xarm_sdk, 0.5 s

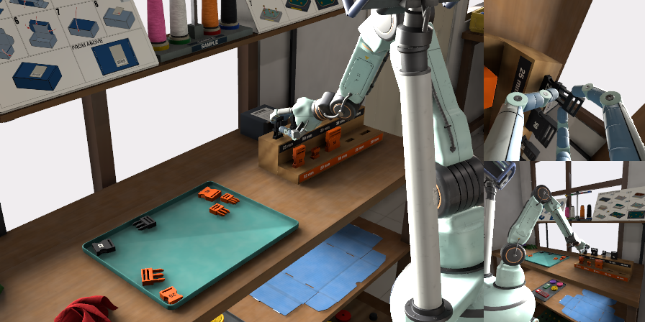R 549 -151 152, 87 0 -49, 48 -12 87, 29, tips 0 -20 144, 22 9 145, -22 9 145. Base. Camera -492 1137 879, 61 -65 -46, -73 -68 -1
arm.set_servo_cartesian([549.2, -151.3, 152.4, 119.2, -6.3, 86.7])
arm.set_gripper_position(175)
arm.move_thumb(0.0, -19.6, 143.8)
arm.move_index(22.2, 9.1, 145.3)
arm.move_middle(-22.5, 9.4, 145.2)
base.move(0.0, 0.0, 0.0)

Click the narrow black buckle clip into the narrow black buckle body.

arm.set_servo_cartesian([548.8, -150.1, 140.3, 123.7, -6.3, 86.8])
arm.set_gripper_position(88)
arm.move_thumb(0.0, -19.7, 143.6)
arm.move_index(13.2, 8.1, 142.5)
arm.move_middle(-14.1, 8.2, 142.2)
base.move(-0.1, 0.2, 0.0)
